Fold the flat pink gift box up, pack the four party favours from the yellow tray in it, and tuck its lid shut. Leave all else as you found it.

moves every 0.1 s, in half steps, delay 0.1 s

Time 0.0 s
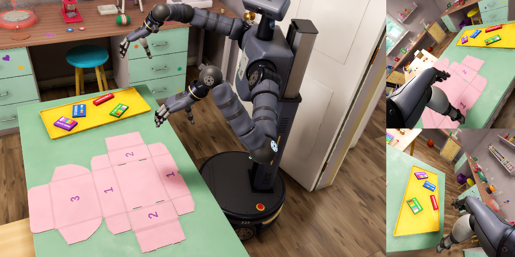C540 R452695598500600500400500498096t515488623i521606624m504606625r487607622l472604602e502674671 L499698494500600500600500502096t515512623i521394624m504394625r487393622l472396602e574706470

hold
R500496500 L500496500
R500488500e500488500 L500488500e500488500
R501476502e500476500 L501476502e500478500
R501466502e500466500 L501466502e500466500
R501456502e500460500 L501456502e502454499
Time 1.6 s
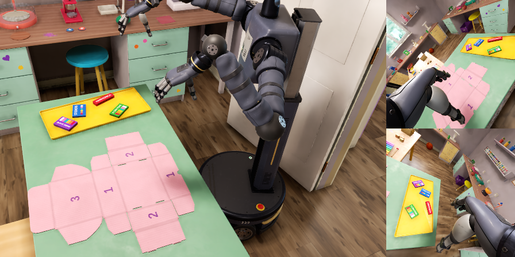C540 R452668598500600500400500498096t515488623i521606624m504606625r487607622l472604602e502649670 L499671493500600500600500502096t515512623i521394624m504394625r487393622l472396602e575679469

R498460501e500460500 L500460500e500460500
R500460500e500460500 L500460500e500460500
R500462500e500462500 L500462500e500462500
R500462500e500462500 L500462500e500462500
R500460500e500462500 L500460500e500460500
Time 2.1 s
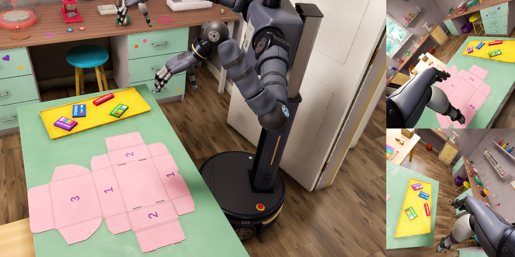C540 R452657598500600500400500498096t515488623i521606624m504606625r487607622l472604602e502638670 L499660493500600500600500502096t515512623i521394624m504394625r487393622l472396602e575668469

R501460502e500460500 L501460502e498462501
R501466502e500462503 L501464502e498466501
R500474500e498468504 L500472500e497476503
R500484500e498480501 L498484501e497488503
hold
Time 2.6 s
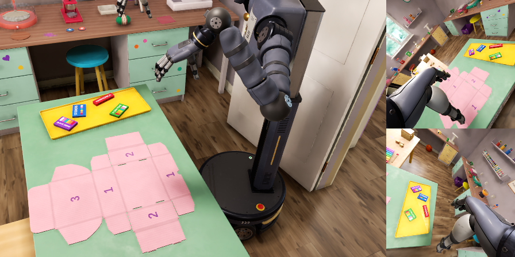C540 R452648598500600500400500498096t515488623i521606624m504606625r487607622l472604602e502628670 L499651493500600500600500502096t515512623i521394624m504394625r487393622l472396602e575659470

L500500500
hold
hold
hold
B500500501
B500500506
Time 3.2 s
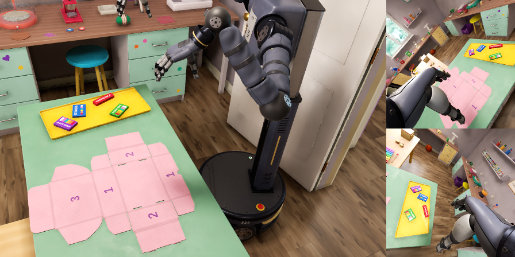C540 R452648598500600500400500498096t515488623i521606624m504606625r487607622l472604602e502627671 L499651493500600500600500502096t515512623i521394624m504394625r487393622l472396602e574659470

B500500514
B500500523
B500500531
R502498496 L503500497 B500500539
B500500546
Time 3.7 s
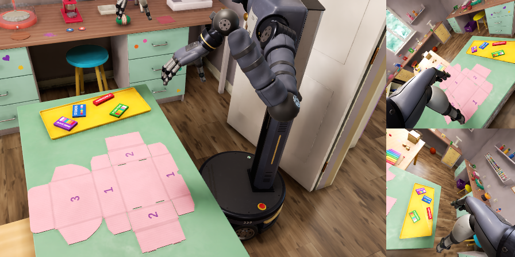C540 R453648589500600500400500492096t515488623i521606624m504606625r487607622l472604602e498627664 L506651488500600500600500508096t515512623i521394624m504394625r487393622l472396602e583659468

B500500553
L503498500 B500500559
B500500564
B500500569
R502498499 L502500499 B500500574
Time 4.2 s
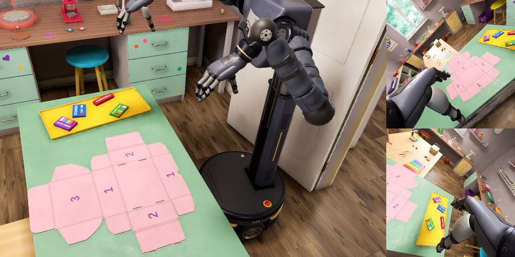C540 R460648559500600500404500472096t515488623i521606624m504606625r487607622l472604602e489627642 L532651471500600500596500528096t515512623i521394624m504394625r487393622l472396602e611659468

B500500578
B500500580
R503500500 B500500582
B500500583
B500500584
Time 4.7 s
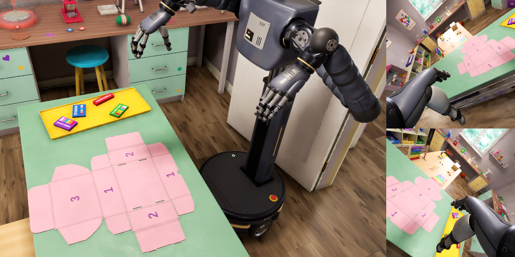C540 R480648520500600500416500445096t515488623i521606624m504606625r487607622l472604602e484627608 L575651456500600500584500555096t515512623i521394624m504394625r487393622l472396602e651659476

B500500584
B500500583
B500500580
B500500577
B500500573
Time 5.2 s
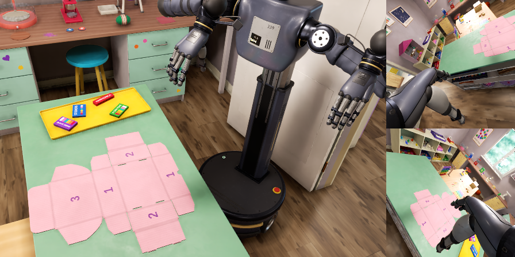C540 R513648486500600500437500422096t515488623i521606624m504606625r487607622l472604602e489627572 L622651455500600500563500578096t515512623i521394624m504394625r487393622l472396602e688659498

B500500568
B500500563
B500500558
B500500551
R496500501 B500500544
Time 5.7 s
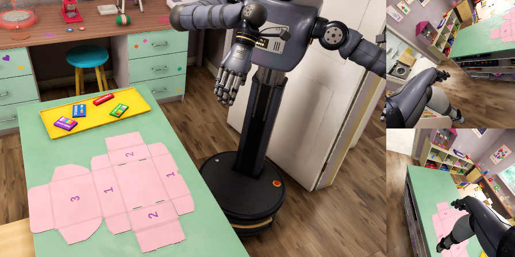C540 R545648468500600500458500409096t515488623i521606624m504606625r487607622l472604602e501627545 L659651465500600500541500591096t515512623i521394624m504394625r487393622l472396602e713659523

B500500536
R496500501 L496498501 B500500529
B500500521
L497500500 B500500513
R496500501 L496500498 B501500505
